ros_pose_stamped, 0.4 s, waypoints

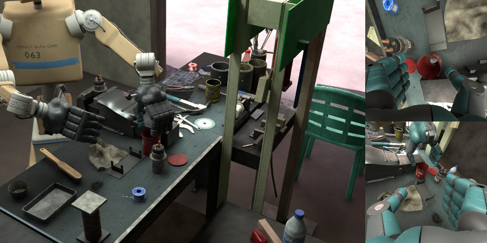R 656 180 207, -10 86 -50, 93 26 25, 100, tips 0 -65 180, 43 61 183, 14 61 183, -14 61 183, -43 61 183. L 593 428 133, 28 2 -96, -81 -54 -24, 99, tips 0 64 180, 43 -61 184, 14 -61 184, -14 -61 184, -43 -61 184. Camera 2074 192 1094, -82 21 -53, 23 97 2
right_pose: {position: {x: 0.6562, y: 0.1804, z: 0.2066}, orientation: {x: -0.473, y: -0.725, z: -0.384, w: 0.321}}
right_gripper: {position: 0.1003}
right_thumb: {thumb_x: 0.0000, thumb_y: -0.0653, thumb_z: 0.1800}
right_index: {index_x: 0.0427, index_y: 0.0609, index_z: 0.1833}
right_middle: {middle_x: 0.0142, middle_y: 0.0609, middle_z: 0.1833}
right_ring: {ring_x: -0.0142, ring_y: 0.0609, ring_z: 0.1833}
right_little: {little_x: -0.0427, little_y: 0.0609, little_z: 0.1833}
left_pose: {position: {x: 0.5932, y: 0.4285, z: 0.1331}, orientation: {x: -0.868, y: 0.476, z: -0.118, w: 0.076}}
left_gripper: {position: 0.0993}
left_thumb: {thumb_x: 0.0000, thumb_y: 0.0640, thumb_z: 0.1804}
left_index: {index_x: 0.0427, index_y: -0.0611, index_z: 0.1835}
left_middle: {middle_x: 0.0142, middle_y: -0.0611, middle_z: 0.1835}
left_ring: {ring_x: -0.0142, ring_y: -0.0611, ring_z: 0.1835}
left_little: {little_x: -0.0427, little_y: -0.0611, little_z: 0.1835}

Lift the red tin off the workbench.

right_pose: {position: {x: 0.6562, y: 0.1803, z: 0.2066}, orientation: {x: -0.473, y: -0.725, z: -0.384, w: 0.321}}
right_gripper: {position: 0.1002}
right_thumb: {thumb_x: 0.0000, thumb_y: -0.0647, thumb_z: 0.1800}
right_index: {index_x: 0.0427, index_y: 0.0609, index_z: 0.1834}
right_middle: {middle_x: 0.0142, middle_y: 0.0609, middle_z: 0.1834}
right_ring: {ring_x: -0.0142, ring_y: 0.0609, ring_z: 0.1834}
right_little: {little_x: -0.0427, little_y: 0.0609, little_z: 0.1834}
left_pose: {position: {x: 0.5930, y: 0.4272, z: 0.0790}, orientation: {x: -0.869, y: 0.472, z: -0.107, w: 0.102}}
left_gripper: {position: 0.1000}
left_thumb: {thumb_x: 0.0000, thumb_y: 0.0641, thumb_z: 0.1803}
left_index: {index_x: 0.0427, index_y: -0.0615, index_z: 0.1835}
left_middle: {middle_x: 0.0142, middle_y: -0.0615, middle_z: 0.1835}
left_ring: {ring_x: -0.0142, ring_y: -0.0615, ring_z: 0.1835}
left_little: {little_x: -0.0427, little_y: -0.0615, little_z: 0.1835}
